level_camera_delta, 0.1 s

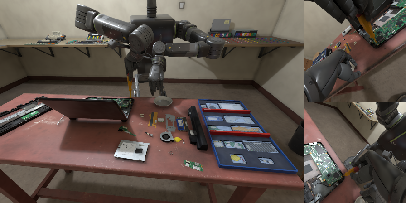R -118 256 627, -13 99 1, -38 -6 92, 8, tips 15 30 124, 15 60 126, 7 45 63, -10 43 56, -22 41 51. L -2 356 657, 0 100 0, 18 0 98, 9, tips 15 -30 125, 15 -64 126, 6 -43 75, -10 -40 66, -21 -39 60. Base. Camera 399, -1 54 84, 100 2 0

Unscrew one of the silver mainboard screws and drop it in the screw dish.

R499501499500499500492t501510497i501490497m500500500r500499501l500500500 L499500499500500500500t500500500i500500500m500500500r500501499l500500499 B500500500
